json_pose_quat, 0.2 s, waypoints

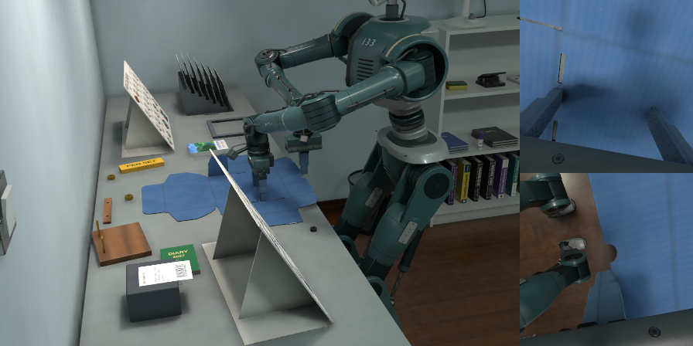R 291 -26 24, -2 1 -100, 100 0 -2, 0. L 457 61 15, 0 0 -100, 0 -100 0, 99. Base. Camera 750 1673 786, -17 -90 -40, -98 20 -4
{"right": {"position": [0.291, -0.026, 0.024], "rotation": [0.010, -0.707, -0.707, 0.002], "gripper": 0.000}, "left": {"position": [0.457, 0.061, 0.015], "rotation": [0.001, -1.000, 0.000, -0.002], "gripper": 0.099}, "base": [0.000, 0.000, 0.000]}

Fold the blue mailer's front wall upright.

{"right": {"position": [0.300, -0.026, 0.032], "rotation": [0.006, -0.708, -0.706, -0.003]}, "left": {"position": [0.454, 0.062, 0.001], "rotation": [0.004, -1.000, 0.000, 0.003], "gripper": 0.100}}
